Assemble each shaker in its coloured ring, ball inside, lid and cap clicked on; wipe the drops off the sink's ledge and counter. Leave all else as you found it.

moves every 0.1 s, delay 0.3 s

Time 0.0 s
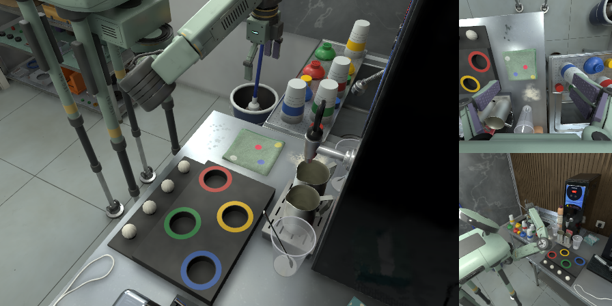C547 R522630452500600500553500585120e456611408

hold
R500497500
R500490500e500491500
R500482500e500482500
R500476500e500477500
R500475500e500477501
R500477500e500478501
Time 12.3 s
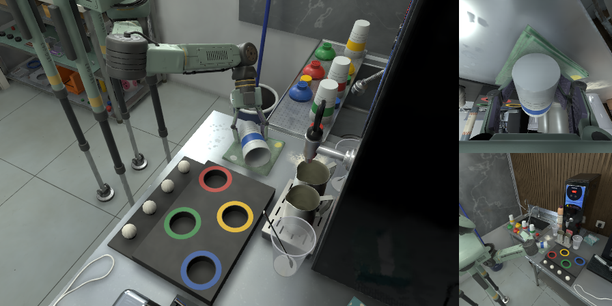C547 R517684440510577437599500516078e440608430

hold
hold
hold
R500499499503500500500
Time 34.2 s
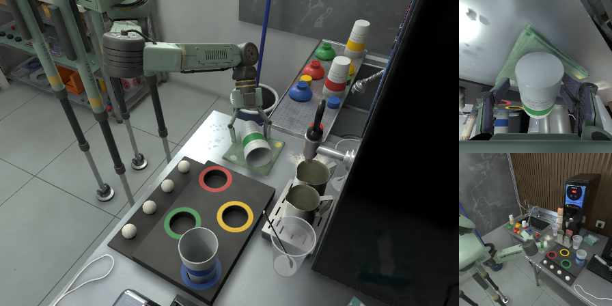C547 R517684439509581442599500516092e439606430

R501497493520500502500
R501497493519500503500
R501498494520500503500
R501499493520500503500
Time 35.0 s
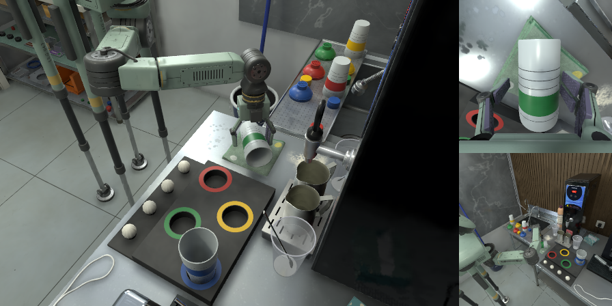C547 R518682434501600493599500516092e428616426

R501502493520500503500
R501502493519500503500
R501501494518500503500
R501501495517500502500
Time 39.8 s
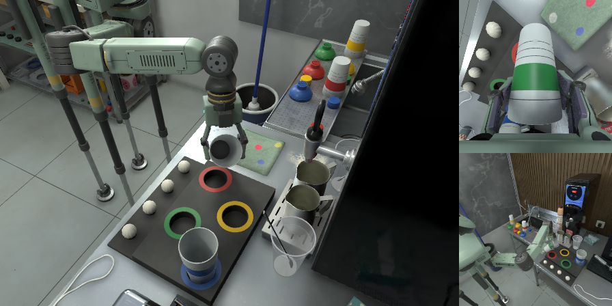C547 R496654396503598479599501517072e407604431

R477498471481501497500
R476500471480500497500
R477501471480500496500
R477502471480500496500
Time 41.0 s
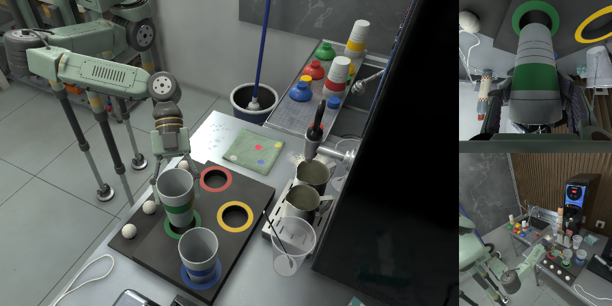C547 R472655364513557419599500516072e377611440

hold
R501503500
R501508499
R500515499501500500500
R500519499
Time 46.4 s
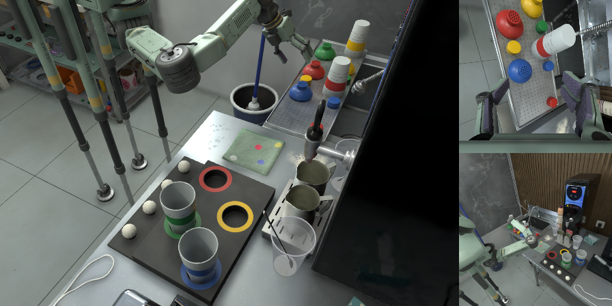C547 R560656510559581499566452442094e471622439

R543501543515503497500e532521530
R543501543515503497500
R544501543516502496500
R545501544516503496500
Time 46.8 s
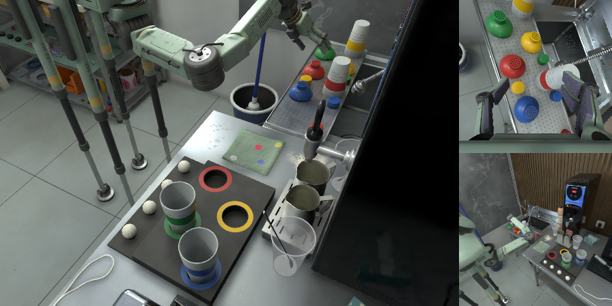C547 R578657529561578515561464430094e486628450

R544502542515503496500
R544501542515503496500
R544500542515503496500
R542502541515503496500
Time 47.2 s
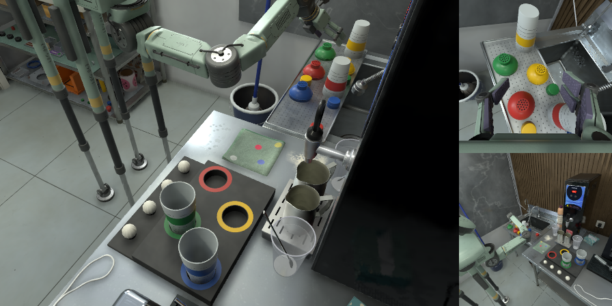C547 R596658548564571529558480421094e498636465

R534507531511502497500
R524511519507502498500
R513508508
hold
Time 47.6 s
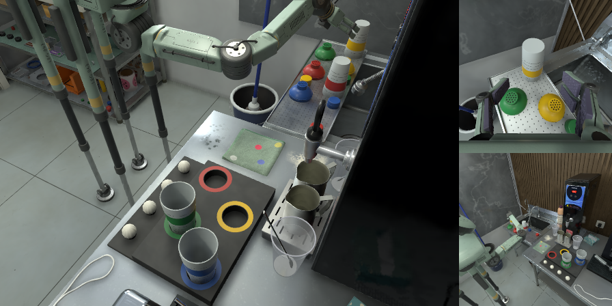C547 R614659566568561540554496416094e507641482

hold
R501500498500500499500
hold
hold
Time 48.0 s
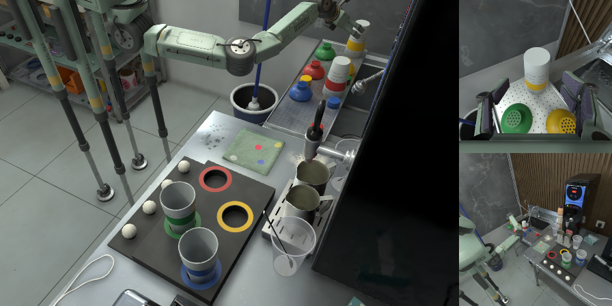C547 R620662572569558543553501415094e509644489

hold
hold
hold
R504502502
R508506505
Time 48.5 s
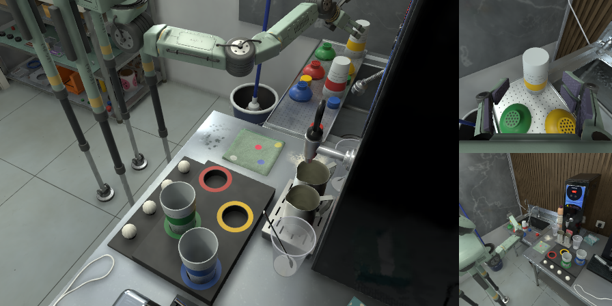C547 R620662572570558543553500415094e509644489

R516512510
R523517514
R526519516
R525519515
R520514511
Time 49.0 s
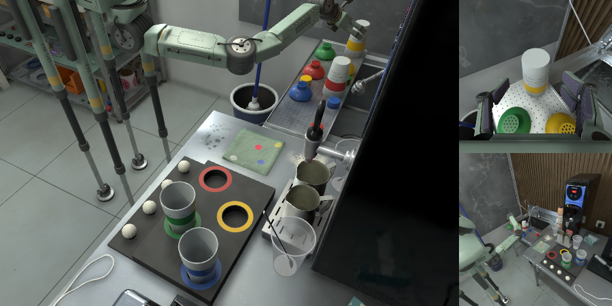C547 R624664574569558543553500415094e510645493

R513508507
R506504503
R502501501
hold
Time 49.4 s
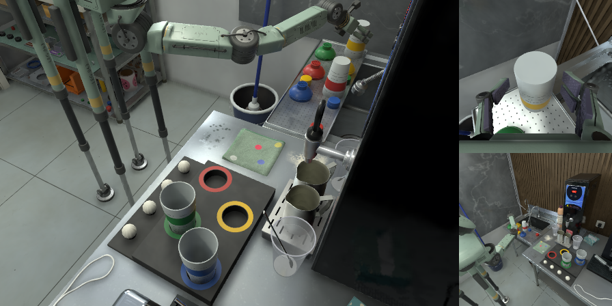C547 R634672580569558543553501415094e513645509

R500500500500500500460
R500500500500500500460
R500500500500500500460
R500500500500500500460
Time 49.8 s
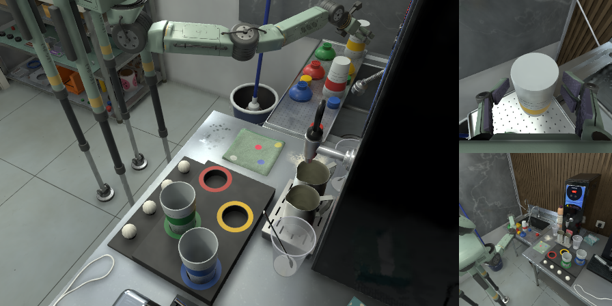C547 R635673580569558543553500415094e513644512

R500500500500500500460
R500500500500500500460
R500500500500500500490
R500500500500500500490
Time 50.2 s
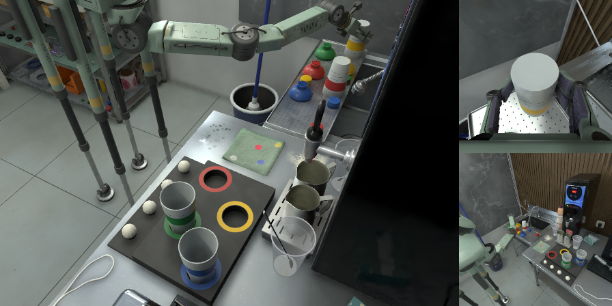C547 R635673580569558543553500415071e513644512

R500500500500500500490
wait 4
R500492500
R500482500
R498467499
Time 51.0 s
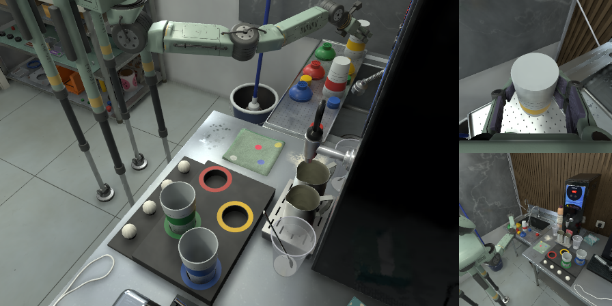C547 R635673580569558543553500415066e513644512

R496457497499500500500
R490456492496499500500
R483463487494498501500
R475474480493498502500
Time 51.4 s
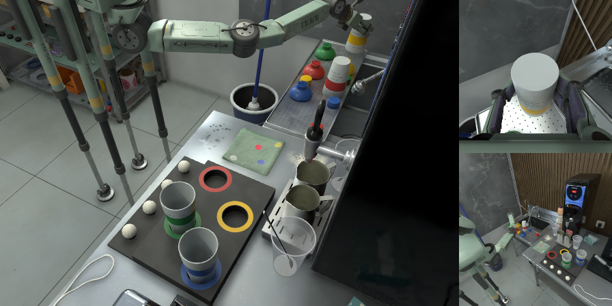C547 R635664580570558543553500415066e513641512

R468484476491497503500
R460492470488496503500
R455499467487495503500
R453502464486495504500
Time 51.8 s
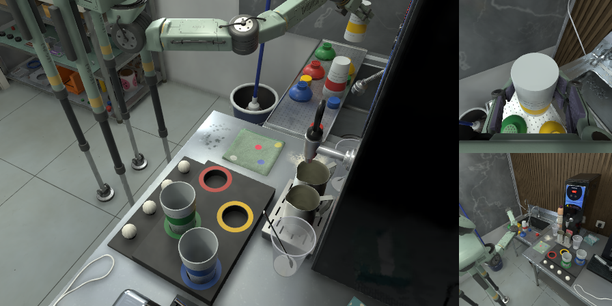C547 R627650574568562539554493416066e512633503

R454503465486496504500
R452503464485496504500e482492461
R452503464486495504500
R452503463486495505500
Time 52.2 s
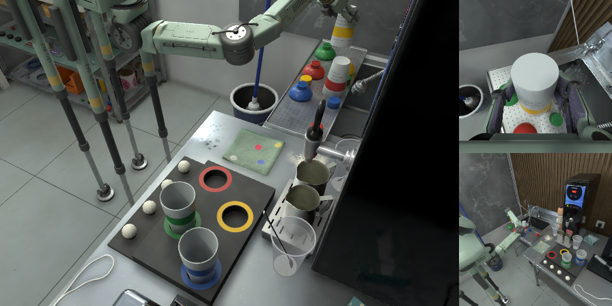C547 R608649560564571531560480422066e507630483

R452503464485496505500
R453503465485496504500
R452503464485496504500
R453503463486495505500
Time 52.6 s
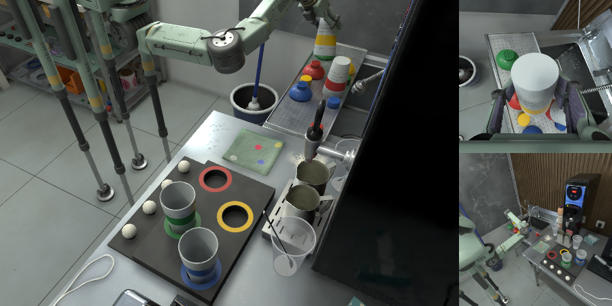C547 R589649545559578519565468431066e499626466

R453503462485495505500
R455504461485495506500
R458506460485495507500e472492477
R461507458485495507500
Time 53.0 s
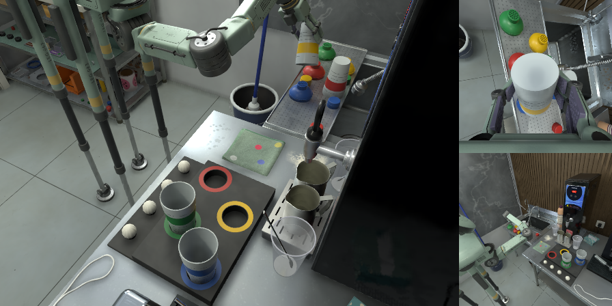C547 R569651530555583506571457443066e489620454

R463508457485495508500
R464509455485494509500
R467511454485493510500
R470512453485493511500
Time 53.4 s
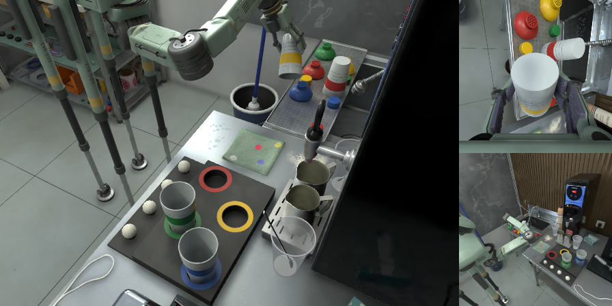C547 R552653513549587491578452459066e477616444

R471513451485493511500
R473514450485493512500e471496488
R475516448485492513500e473498490
R478517448485492514500
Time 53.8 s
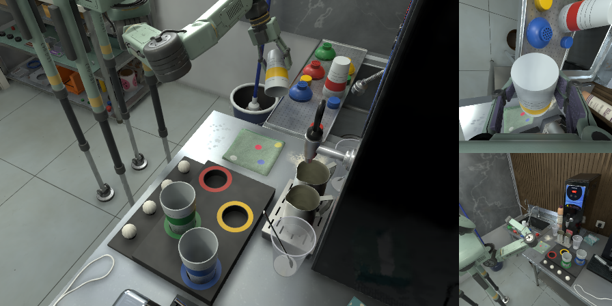C547 R539657494539589477587456476066e463612437

R479516447485493514500
R479516447485493514500
R479516447485493514500
R480516448484492513500
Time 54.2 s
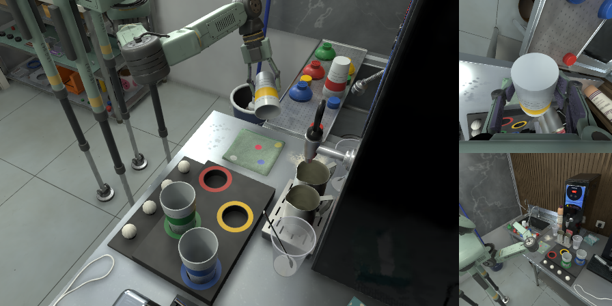C547 R529664472526589461595470495066e451611432

R481516449485492513500
R484518459488494510500e487499498
R489518472492496507500e494504498
R495512488496498503500
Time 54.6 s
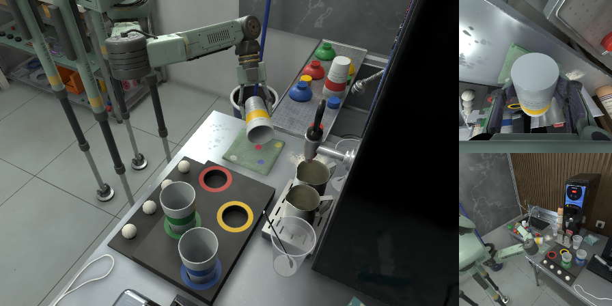C547 R521671450514582445599490511066e442608430

R499504497
hold
R500500500500500500500
hold
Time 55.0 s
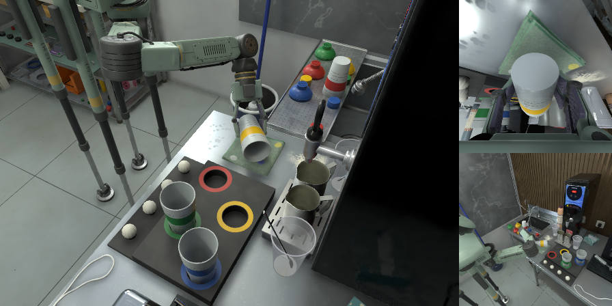C547 R517677440510577437599500516066e438608429

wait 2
R501503501
R501507501
R500512501
R500515500500501500500
R500513501
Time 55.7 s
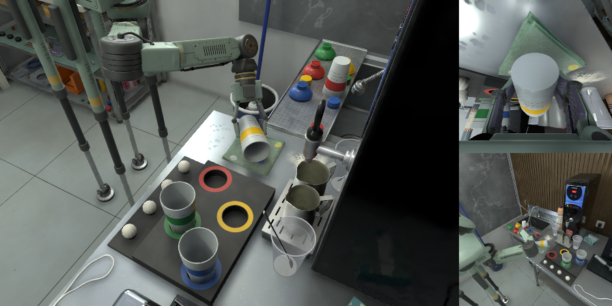C547 R517678440510577437599500516066e438608429

R500509500500500500526
R500504500
hold
hold
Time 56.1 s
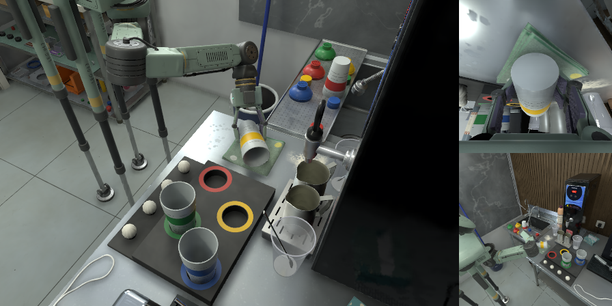C547 R517683440509577437599500515066e440611429

hold
hold
hold
hold
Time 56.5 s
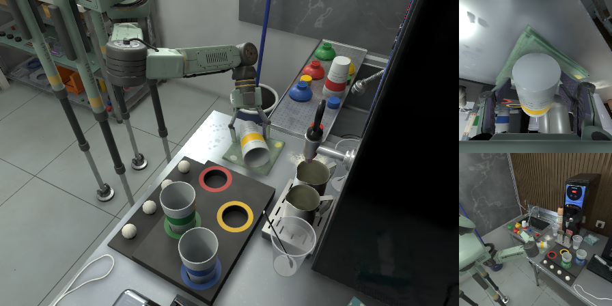C547 R517684440510577437599500515091e440611429

hold
R500500500503500500500
R500499498506500501500
R500498495511500502500
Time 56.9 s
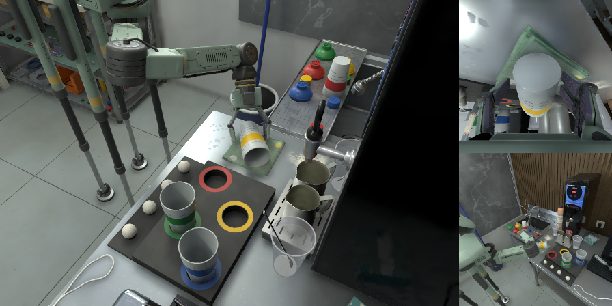C547 R517684440510577437599500515092e440611429

R501497494516500502500
R501497494518500503500
R501497493519500503500
R501498493519500503500
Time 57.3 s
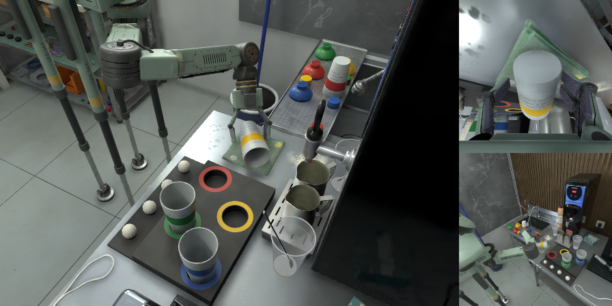C547 R517683439508584447599500515092e437612428

R501497493519500502500
R502498494520500502500
R501498493520500503500e496521496
R501499493520500503500e500520497
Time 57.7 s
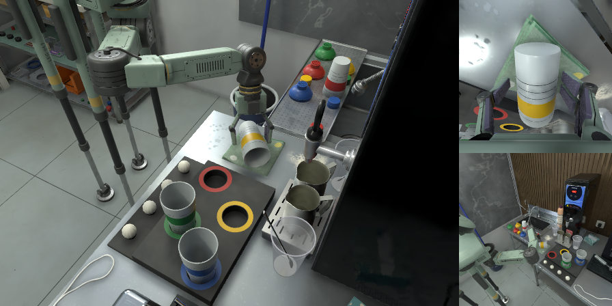C547 R517682436504596471599501515092e430616426

R501500493519500503500
R501501493519500503500
R501501493519500503500
R501501493519500503500
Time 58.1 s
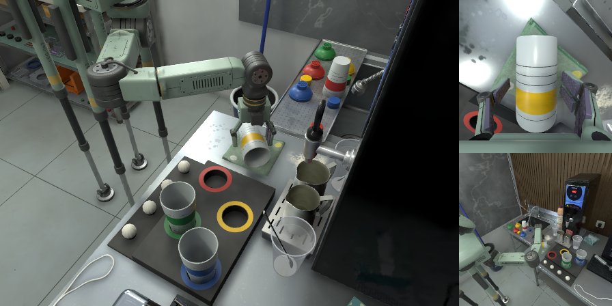C547 R518681433500600500599500516092e428623425

R501501493519500503500
R501501494519500503500
R501501494517500502500
R500501496512500502500
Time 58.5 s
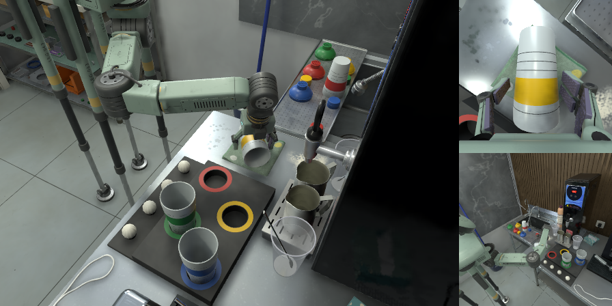C547 R518682430495596528599500516092e431630424

R500501498508500502500e508501501
R500500499504500501500
hold
R500500500
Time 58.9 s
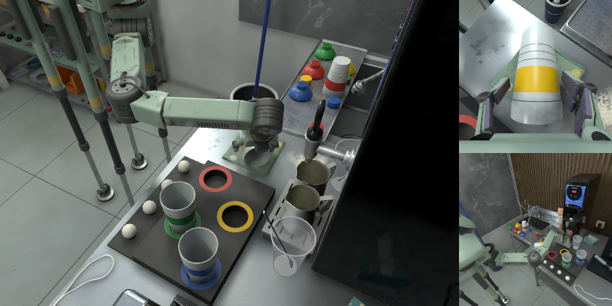C547 R519682428492587548599500516092e437636425

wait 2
R501502500
R502504500500501500460
R502504500500501500460
R501502500500500500460
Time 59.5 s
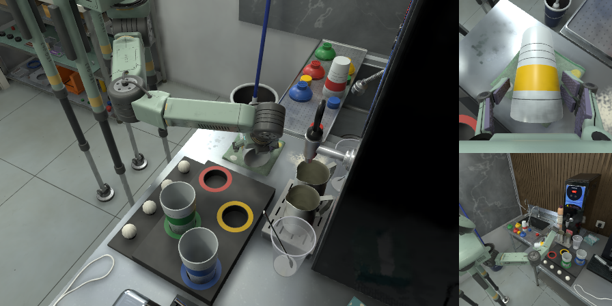C547 R519682428492586550599500516092e438635425

R500500500500500500460
R500500500500500500460
R500500500500500500490
R500500500500500500490
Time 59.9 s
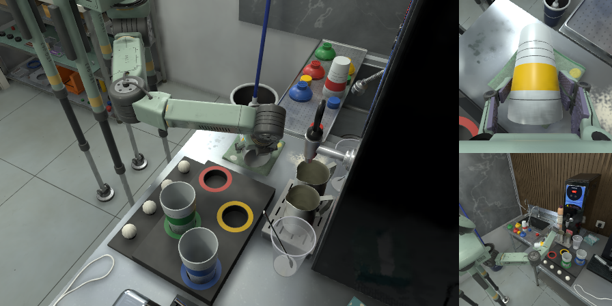C547 R519683428492586550599500515077e438636425

R500500500500500500490
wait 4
R500491499499500500500
R499481498498500500500e499481500
R497473491493500499500e494466501
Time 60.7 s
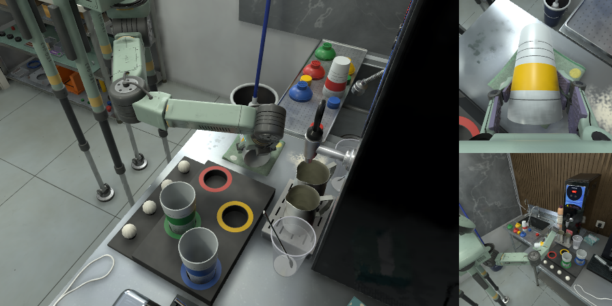C547 R519683428492586550599500515072e438636425

R495470483488500498500e492464501
R494470477484500497500e488468502
R493473474482500497500
R493476473481500497500
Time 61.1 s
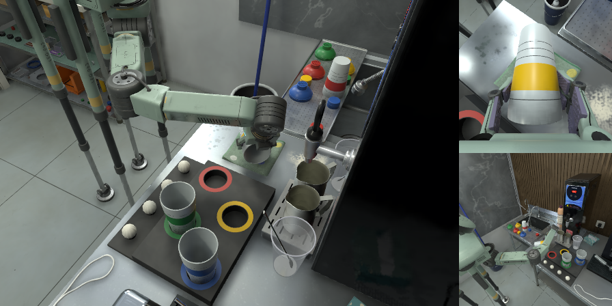C547 R519677427492588546599500515072e437628425

R493476471480500497500
R493478472479500497500
R492480472480500497500e484482504
R492482472480500497500e484487503
